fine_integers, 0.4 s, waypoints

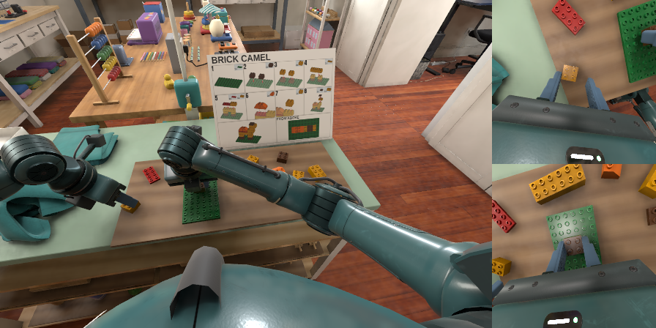R 472 55 767, 35 0 -94, 0 -100 0, 31. L 441 235 786, 28 -16 -95, -52 -86 0, 47. Base. Camera 109 -14 1207, 68 -12 -72, -17 -99 0
47199,5499,76713,30885,74,5517,3064,44097,23520,78599,29104,-8124,4784,4699,0,0,0

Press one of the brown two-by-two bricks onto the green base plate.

47468,5440,75850,30923,71,5387,6,44099,23524,78601,29105,-8123,4785,4699,-22,-26,2
